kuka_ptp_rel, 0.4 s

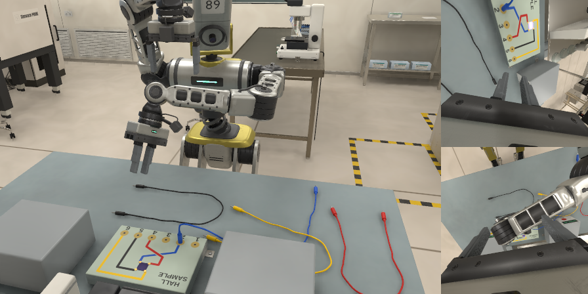R joints 152 -3 -128 57 -21 102 -135, 403 -3 430, 0 0 -100, 0 100 0, 110. L joints 93 4 -82 78 -114 83 136, 545 -71 190, 49 -13 -86, 76 -43 49, 26. Torso joints 391. Base. Camera 1293 347 684, -86 -22 -46, -24 97 -2

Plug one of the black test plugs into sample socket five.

R: PTP_REL {A1 0.07, A2 0.06, A3 0.01, A4 0.03, A5 0.01, A6 0.03, A7 -0.01}
L: PTP_REL {A1 -17.39, A2 -0.17, A3 10.16, A4 -9.10, A5 12.44, A6 -14.62, A7 4.60}
L: GRIP(33.7)
